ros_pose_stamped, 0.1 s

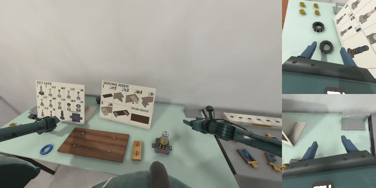R 529 -245 913, 72 24 -65, 34 -94 3, 78. L 399 710 841, 27 76 -60, 94 -34 0, 78. Base. Camera 115 13 1402, 79 12 -60, 15 -99 0
right_pose: {position: {x: 0.5294, y: -0.2448, z: 0.9130}, orientation: {x: -0.894, y: -0.163, z: -0.413, w: 0.058}}
right_gripper: {position: 0.0784}
left_pose: {position: {x: 0.3989, y: 0.7098, z: 0.8409}, orientation: {x: -0.731, y: -0.513, z: -0.367, w: 0.260}}
left_gripper: {position: 0.0783}
base: {forward: 0.0000, left: 0.0000, turn_left: 0.000}

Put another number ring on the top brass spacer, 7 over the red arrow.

right_pose: {position: {x: 0.5295, y: -0.2449, z: 0.9129}, orientation: {x: -0.894, y: -0.163, z: -0.413, w: 0.058}}
left_pose: {position: {x: 0.4005, y: 0.7370, z: 0.8389}, orientation: {x: -0.713, y: -0.538, z: -0.358, w: 0.273}}
base: {forward: -0.0001, left: 0.0001, turn_left: 0.000}
